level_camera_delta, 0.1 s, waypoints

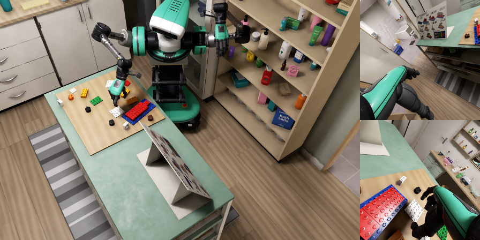R -319 1321 1203, 1 100 -1, -48 0 -88, 42, tips 14 8 119, 15 86 120, 7 43 74, -10 40 66, -22 39 59. L 230 1133 1453, 0 100 -1, -7 1 100, 96, tips 15 12 123, 21 -106 124, 4 -106 125, -13 -107 122, -28 -104 102. Base. Camera 1412, 1 78 63, 100 -1 0

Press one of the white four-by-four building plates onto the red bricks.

R475504491501529501501t501499499i500500499m499500500r500499500l500500500 L500500500500500500500t500500500 B500500500
